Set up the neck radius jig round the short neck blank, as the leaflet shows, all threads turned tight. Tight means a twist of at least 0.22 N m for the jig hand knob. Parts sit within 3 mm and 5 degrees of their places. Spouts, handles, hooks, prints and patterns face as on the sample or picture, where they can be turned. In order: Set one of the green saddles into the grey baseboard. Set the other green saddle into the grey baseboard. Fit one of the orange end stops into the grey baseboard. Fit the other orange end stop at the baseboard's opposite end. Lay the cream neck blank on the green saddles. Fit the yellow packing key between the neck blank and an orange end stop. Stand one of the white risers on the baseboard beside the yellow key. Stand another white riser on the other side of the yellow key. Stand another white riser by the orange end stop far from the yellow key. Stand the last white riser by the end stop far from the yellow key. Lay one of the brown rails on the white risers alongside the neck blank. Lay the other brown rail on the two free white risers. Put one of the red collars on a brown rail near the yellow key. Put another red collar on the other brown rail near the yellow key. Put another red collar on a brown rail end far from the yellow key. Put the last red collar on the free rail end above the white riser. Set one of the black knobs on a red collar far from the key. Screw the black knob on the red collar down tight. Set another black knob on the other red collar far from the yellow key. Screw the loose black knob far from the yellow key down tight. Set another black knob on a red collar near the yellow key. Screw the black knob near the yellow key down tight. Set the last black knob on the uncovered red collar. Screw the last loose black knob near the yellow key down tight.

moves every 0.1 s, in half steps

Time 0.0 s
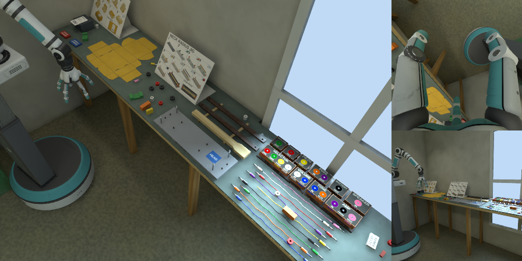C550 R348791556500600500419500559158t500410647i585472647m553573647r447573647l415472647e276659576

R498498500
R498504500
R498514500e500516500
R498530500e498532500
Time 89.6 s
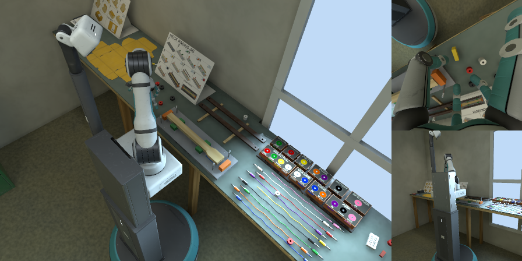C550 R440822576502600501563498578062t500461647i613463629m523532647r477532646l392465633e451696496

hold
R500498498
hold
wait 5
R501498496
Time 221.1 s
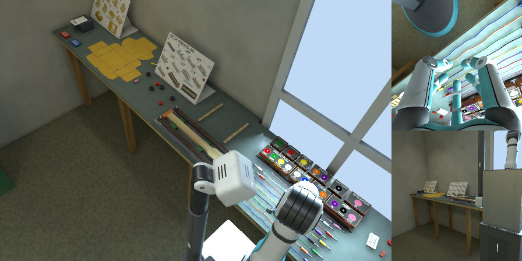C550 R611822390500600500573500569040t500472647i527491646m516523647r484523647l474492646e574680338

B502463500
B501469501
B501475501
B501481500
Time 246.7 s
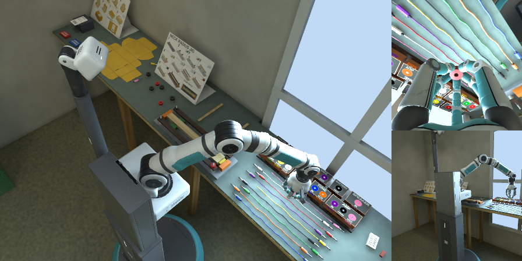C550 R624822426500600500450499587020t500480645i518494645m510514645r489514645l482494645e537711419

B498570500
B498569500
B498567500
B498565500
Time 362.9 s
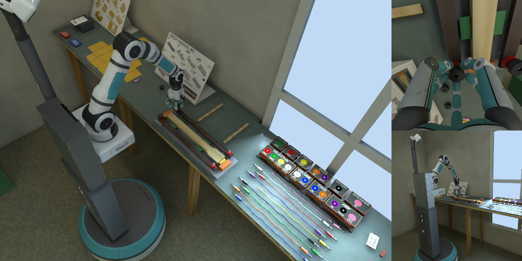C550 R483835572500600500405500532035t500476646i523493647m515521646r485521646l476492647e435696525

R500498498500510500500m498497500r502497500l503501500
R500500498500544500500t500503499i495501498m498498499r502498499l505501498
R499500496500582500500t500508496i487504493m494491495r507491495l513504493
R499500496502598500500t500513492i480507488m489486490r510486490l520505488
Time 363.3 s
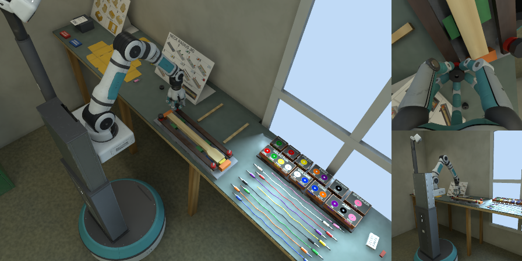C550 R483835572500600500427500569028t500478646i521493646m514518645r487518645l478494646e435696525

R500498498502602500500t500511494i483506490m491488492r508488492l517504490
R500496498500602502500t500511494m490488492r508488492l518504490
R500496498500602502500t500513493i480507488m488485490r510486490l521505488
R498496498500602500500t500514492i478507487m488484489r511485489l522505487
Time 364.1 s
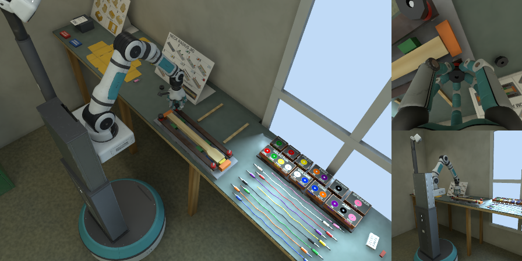C550 R483835572500600500568500573026t500479645i520494646m513517645r488517645l479493646e435696525

R500496498502602500500
R500496498502602500500
R500496498500602500500
R500496498500602500500
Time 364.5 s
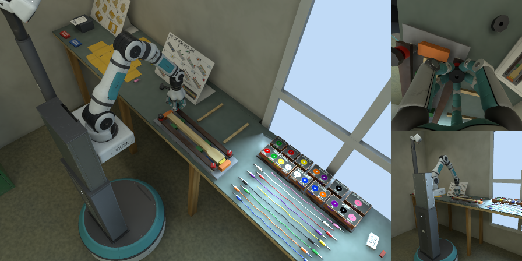C550 R483835572500600500600500504026t500479645i520494646m513517645r488517645l479493646e435696525

R500496498500602500500
R500496498500602500500
R500496498500602500500m487485489
R500496498500602500500
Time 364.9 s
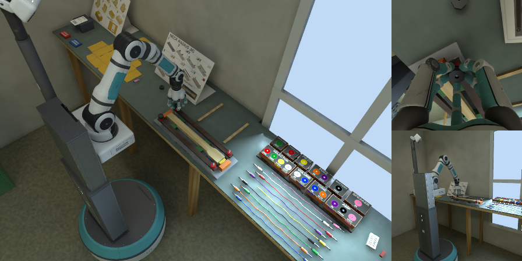C550 R483835572500600500573500432026t500479645i520494646m513517645r488517645l479493646e435696525

R500496498500602500500
R500494498500602500500
R499494496500602500500
R499496496500602498500
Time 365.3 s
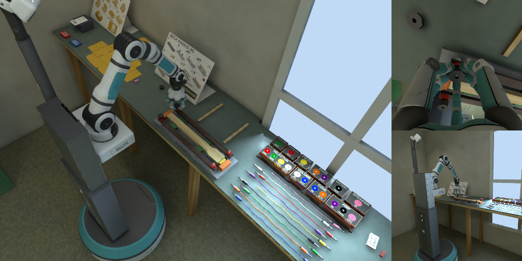C550 R483835572500600500504500400026t500479645i520494646m513517645r488517645l479493646e435696525

R499494496500602498500
R500494498500600500500
R500494498500568500500
hold
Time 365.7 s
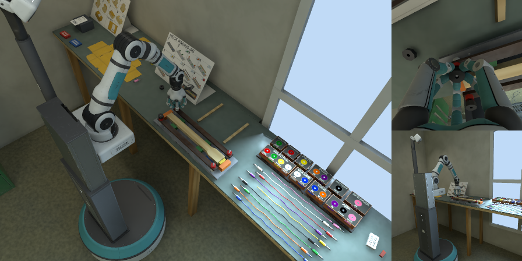C550 R483835572500600500448500415026t500479645i520494646m513517645r488517645l479493646e435696525

R499494496502504500500t500510495i483504491m490489493r508489493l518503491
Rt500509496i484504492m491491494r507490494l516503492
hold
Rr507491494
R500496498
Rt500506497i490502495m495495496r505495496l510502495
Rt500501499i498500499m499499499r501499499l502500499
R500496498500498500500t500499500i501500500m501500500r499500500l499500500
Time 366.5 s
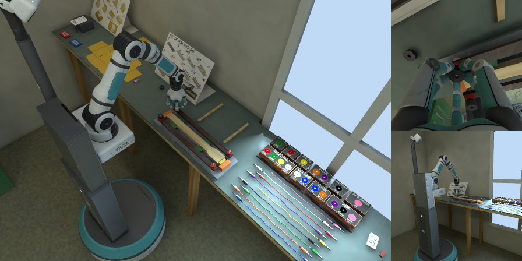C550 R483835572500600500447500415028t500478646i521493646m513518645r487518645l478493646e435696525

Rt500499500m500501500
R500496498500482500500t500499500i501500500r500501500l499500500
R500496498500444500500t500499500m500501500r500501500
R499498496500412500500t500496500i503498500m502503500r498504500l496498500
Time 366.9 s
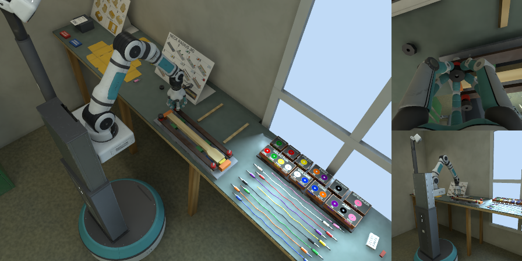C550 R483835572500600500466500406031t500477646i523494647m514520645r485519645l477493647e435696524

R499498496500400500500t500494500i506497499m504504500r497506500l495498500
R500498498500400500500m504504501r496506501
R500498498500400500500i504498500m502502501r498503501
R499500496500398500500m501501501
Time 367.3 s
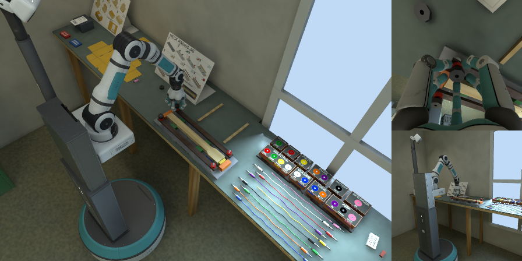C550 R483835572500600500541500409043t500471646i528491646m517523646r482524646l472491647e435696525

R499500496500398500500i500500501l499500500
R500498498500400500500m500501500
R500498498500400500500
R500498498500398500500
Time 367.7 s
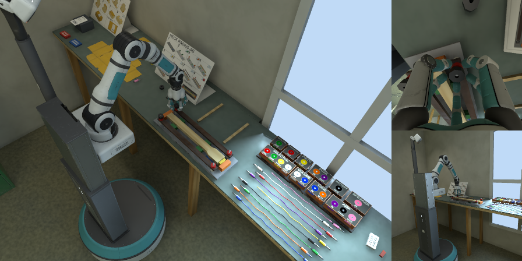C550 R483835572500600500589500455043t500471646i529491647m518524646r482524646l472491647e435696525

R500498498500398500500
R500498498500400500500
R499498496500400500500
R499498496500398500500
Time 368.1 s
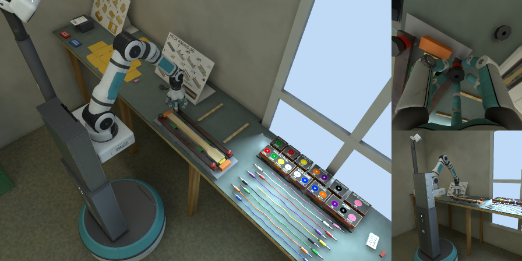C550 R483835572500600500592500539043t500471646i529491647m517524646r482524646l472491647e435696525

R500498498500398500500
R500498498500400500500
R500498498500400500500
R500498498500400500500
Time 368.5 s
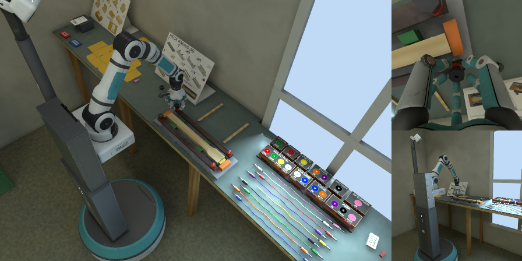C550 R483835572500600500538500593043t500471646i529491647m517524646r482524646l472491647e435696525

R500498498500398500500
R499498496500398500500
R499498496500400500500
R502498498500400500500
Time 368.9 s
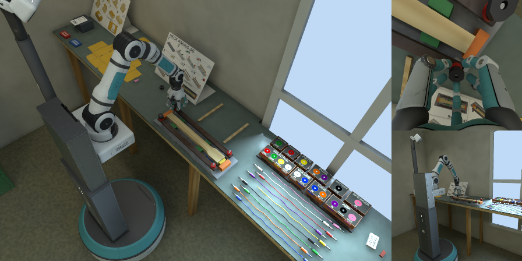C550 R483835572500600500462500592043t500471646i529491647m517524646r482524646l472491647e435696525

R502498498500398500500
R500498498500398500500
R500498498500400500500
R500498498502400500500
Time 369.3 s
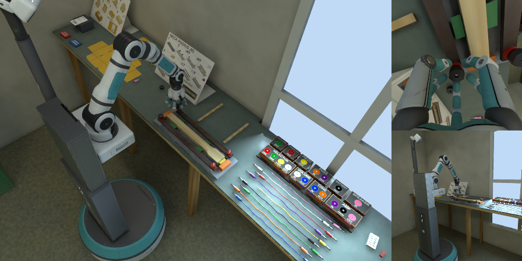C550 R483835572500600500408500539043t500471646i529491647m517524646r482524646l472491647e435696525

R500500498502398500500
R499498496500414500500
R499498496500456500500
R500498498500488500500
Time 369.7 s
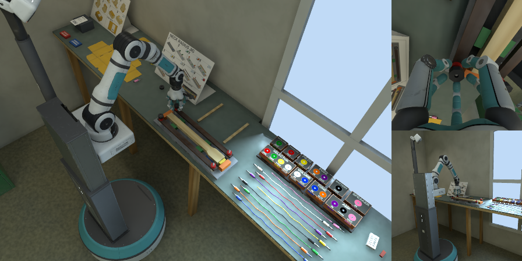C550 R483835572500600500402500482043t500471646i529491647m517524646r482524646l472491647e435696525

hold
hold
Rt500502500i497501499m499498500r501498500l503501500
Rt500505500i495502499m497495500r503496500l506502500
R500498498500502500500t500508500i495502500m495492500r505493500l509503500
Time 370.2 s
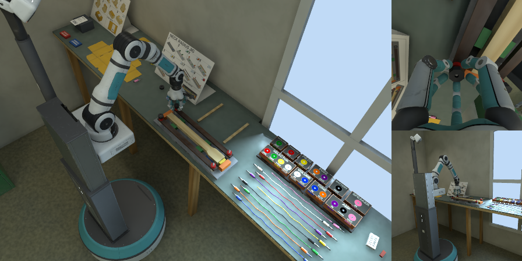C550 R483835572500600500402500481038t500474646i526492646m516522647r484522646l475492647e435696525

Rt500504500i496501500m497496500r503497500l505502500
R499498496502502500500t500504500i496501500m497496500r503496500l505502500
R499498496502510500500t500499500i495501500m499500500r503497500l501500500
R499498496500544500500
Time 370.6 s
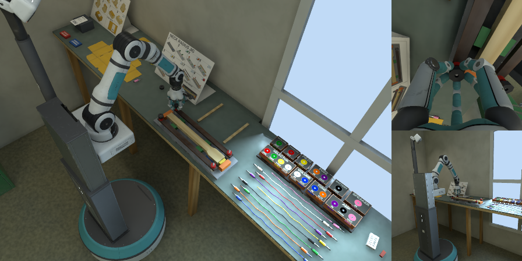C550 R483835572500600500401500490030t500476647i522493647m514519647r487518647l477493648e435695524

R500500498500582500500t500509496i488504494m491488493r507490494l515504492
R500500498500600500500t500518491i478508486m484479485r513481486l526508484
R500498498500602500500t500526484i469512476m479471475r518472476l535511474
R499498496500602500500t500524485i470511477m481472476r517473477l533510475
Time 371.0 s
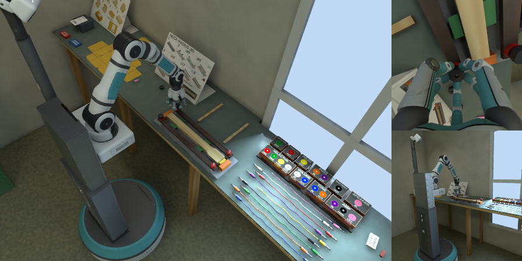C550 R483835572500600500420500560026t500478646i520493646m512518646r489517645l480494646e435696525

R499496496500602500500m482473477r516474478l532510476
R499496496500602500500m482472477r516473478
R499496496500602500500i470511477m482472476r516473477l533511476
R499496496500602500500
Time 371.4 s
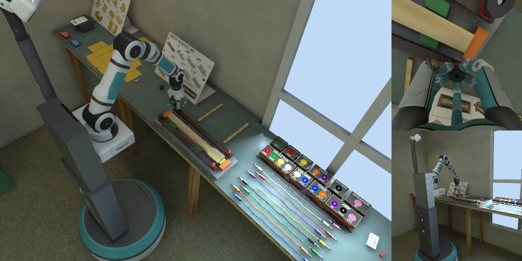C550 R483835572500600500486500599026t500479645i520493646m512518646r489517645l480494646e435696525

R499496496500602500500
R497496496500602500500
R497496496502602500500
R497496496502602500500
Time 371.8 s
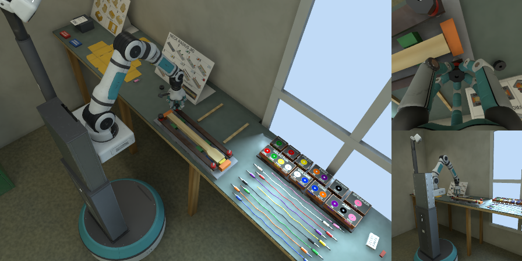C550 R483835572501600500560500580026t500479645i520493645m512518646r489517645l480494646e435696525

R497496496500604502500m483471476r515472477
R500496498500604502500
R498496498500602500500
R498494498500602500500
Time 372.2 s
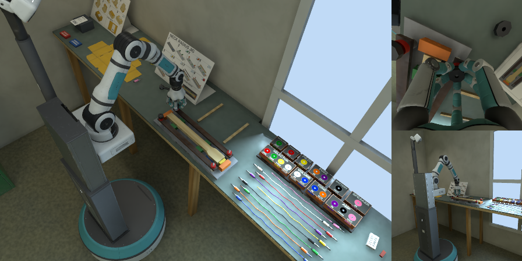C550 R483835572500600500599500514026t500479645i520493646m512518646r489517645l480494646e435696525

R498494498500602500500
R498496498500602500500
R498494498502602500500
R500494498502602500500
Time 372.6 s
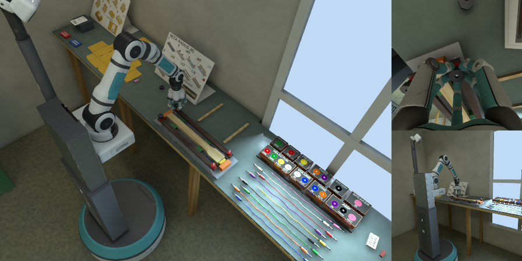C550 R483835572500600500580500440026t500479645i520493646m513517646r490517645l481494646e435696525

R500494498500604500500m483471476r513471477l532510476
R500494500500604500500
R500494500500604500500i470514476m481472476r511470478l532508477
R500494498500600500500t500524485i471517476m478474476r508468478l533503477
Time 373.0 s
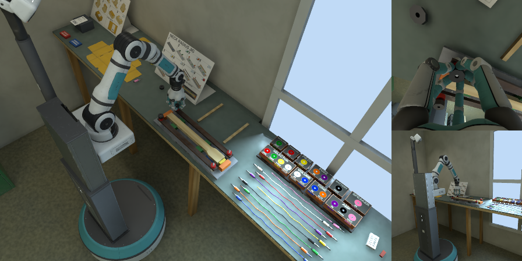C550 R483836572499600500515500401025t500479645i517487644m518512645r496520644l480501645e435696525

R500494498500568500500i474522478m475478478r504466479l534497478
R500492498500528498500i475524478m474480479r502465479l534494478
Ri476525477m473481478r501465478l535492477
Ri476526477m473481478r501464478l535492477
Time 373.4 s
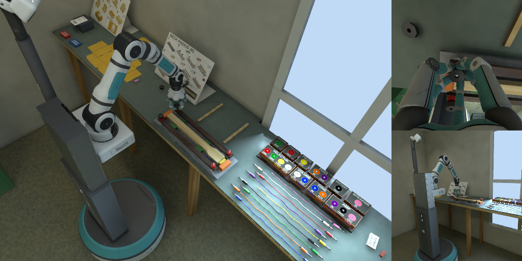C550 R483836572500600500495500400025t500479645i517487645m517512645r496520644l480500645e435696525

Rt500520488i475521479m476483482r504468480l532497479
Rt500509496i489507494m490492494r502486494l514500494
Rt500500499i500499500m501499500r501500500l500501500
R500494498t500499500m501500500r500501500
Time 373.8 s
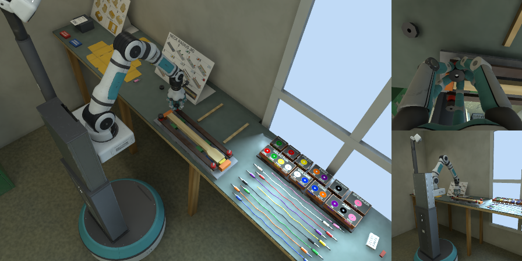C550 R483835572500600500494500400028t500477646i518486645m519513646r496521645l479500646e435696525

Ri501500499l500500499
Rt500500499m500500499r499500499l500499499
Rt500498499i502500499m501501499r499501499l499499499
Rt500494500i506500501m502506500r494504500l495496500
Rt500493501i508503501m502509500r492505500l493493500
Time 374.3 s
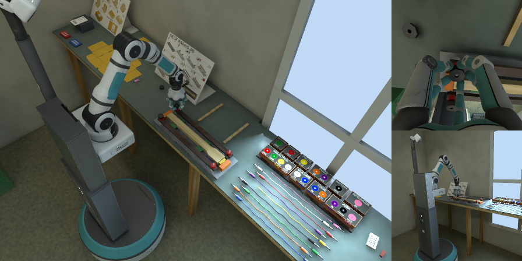C550 R483835572500600500494500400035t500473645i521486645m520516645r492524645l476499645e435696525

Rt500495502i507504502m499508501r490502502l494492501
R500498498i505504501m498506501r492500502l497494501
R500484498
R498464498
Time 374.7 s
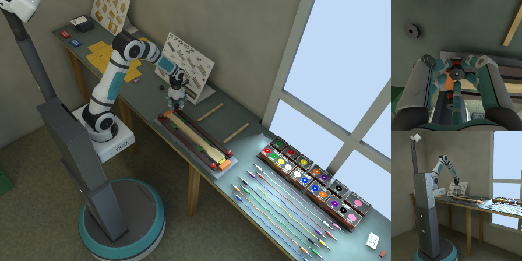C550 R483833572500600500494500400044t500470647i527490646m518523646r483525647l471492646e435695524

R490448514500488500500i501501500m499501500r499499500l500499500
R480444536500470502500
R471456562500452500500
R462474580500438500500
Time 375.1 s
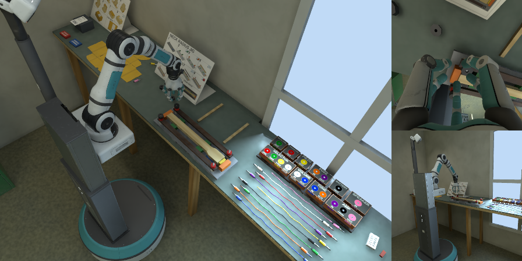C550 R478823583501600500521500402044t500470647i528491646m518524646r482524647l471491646e429692523

R455488587500430500500
R455496589500424502500
R457498589502422502500
R457498587502424500500
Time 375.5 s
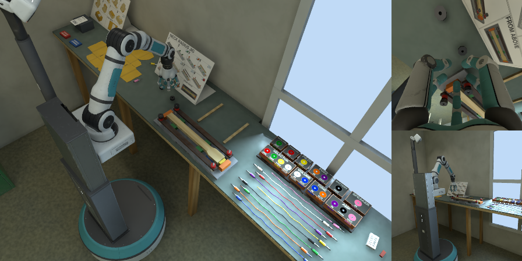C550 R468822604500600500572500430044t500470647i528491646m518524646r482524647l471491646e426696533

R455500586502432500500
R455506587502444502500
R460524581500464502500
R464546572500484500500
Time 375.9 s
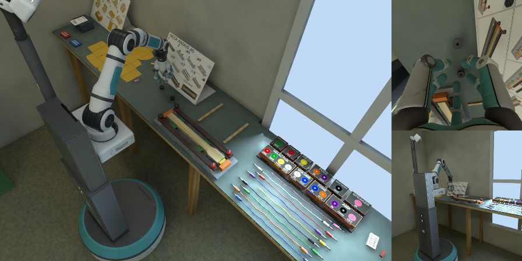C550 R459826623500600499592500460044t500470647i528491646m518524646r482524647l471491646e424704544

R473566554
R483574531
R492564512
R498546502
